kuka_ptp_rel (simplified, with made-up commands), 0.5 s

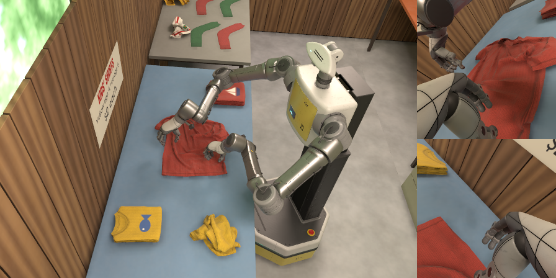R joints 43 45 -51 102 30 -73 62, 704 -226 96, -1 0 -100, 100 -4 -1, 48, tips 13 18 134, 24 84 135, 7 82 135, -11 81 132. L joints 59 32 -85 120 27 -63 60, 497 -76 77, 0 0 -100, -65 76 0, 33, tips 15 -27 134, 25 -75 135, 6 -77 135, -11 -77 131. Torso joints 744. Base. Camera 946 1076 1590, -22 -63 -74, -96 29 4

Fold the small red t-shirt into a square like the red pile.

R: PTP_REL {A1 5.75, A2 -10.55, A3 -4.81, A4 -13.07, A5 -1.01, A6 4.61, A7 -2.57}
R: GRIP(16.7)
R: SET_thumb({thumb_x 1.0, thumb_y 14.7, thumb_z -2.6})
R: SET_index({index_x -0.5, index_y -9.3, index_z -1.0})
R: SET_middle({middle_x 0.0, middle_y -5.3, middle_z -1.0})
R: SET_ring({ring_x 0.0, ring_y -2.8, ring_z 0.0})
L: PTP_REL {A1 -5.49, A2 0.40, A3 -0.58, A4 3.23, A5 -7.70, A6 -6.91, A7 7.26}
L: GRIP(36.1)
L: SET_thumb({thumb_x -0.2, thumb_y 1.5, thumb_z 0.3})
L: SET_index({index_x 0.0, index_y -1.0, index_z 0.6})
